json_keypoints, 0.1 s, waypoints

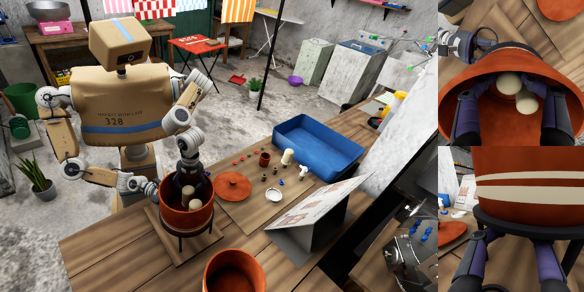R 485 160 110, 71 71 4, 71 -71 -2, 0, tips 0 -5 144, 0 9 146. L 496 180 218, 0 0 -100, 39 92 0, 38, tips 0 24 145, 0 -30 146. Base. Camera 1032 48 907, -70 30 -65, 32 94 9
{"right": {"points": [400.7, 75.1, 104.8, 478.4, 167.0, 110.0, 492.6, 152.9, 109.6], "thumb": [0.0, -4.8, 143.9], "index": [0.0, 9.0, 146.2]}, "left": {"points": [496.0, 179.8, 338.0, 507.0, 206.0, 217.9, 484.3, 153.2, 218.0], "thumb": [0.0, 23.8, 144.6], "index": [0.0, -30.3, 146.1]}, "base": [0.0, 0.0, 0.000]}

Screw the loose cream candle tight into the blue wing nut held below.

{"right": {"points": [400.8, 76.4, 104.5, 477.1, 169.4, 110.1, 491.4, 155.5, 109.5], "thumb": [0.0, 19.7, 127.4], "index": [0.0, -28.0, 121.2]}, "left": {"points": [499.4, 179.1, 338.0, 509.8, 195.9, 218.0, 488.4, 162.0, 218.1], "thumb": [0.0, -0.6, 134.0], "index": [0.0, 11.6, 127.2]}, "base": [0.3, -0.4, -0.001]}
